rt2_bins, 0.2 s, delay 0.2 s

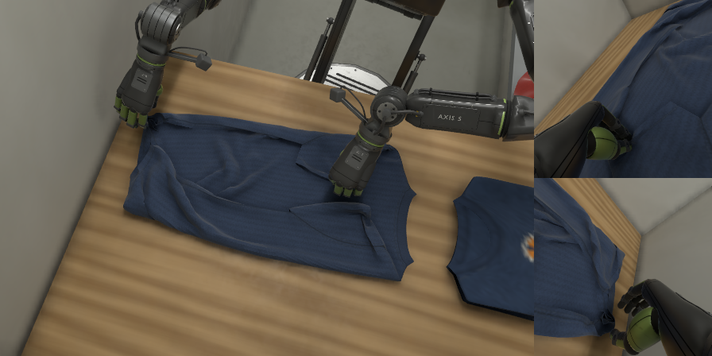R 531 -349 65, 0 -21 -98, 100 7 -1, 34, tips 15 22 124, 21 71 126, 4 71 126, -13 71 122, -28 74 109. L 470 100 21, 0 1 -100, -99 14 0, 0, tips 14 -38 126, 21 -50 126, 4 -49 126, -13 -47 122, -28 -49 109. Base. Camera 874 117 970, -33 -16 -93, -45 89 1

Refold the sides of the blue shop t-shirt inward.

0 128 128 128 128 128 128 164 128 128 128 128 128 128 128 128 128 128 128 128 128 128 128 128 128 130 128 128 128 254 128 128 128 128 128 128 128 128 128 128 128 128 128 128 128 128 128 128
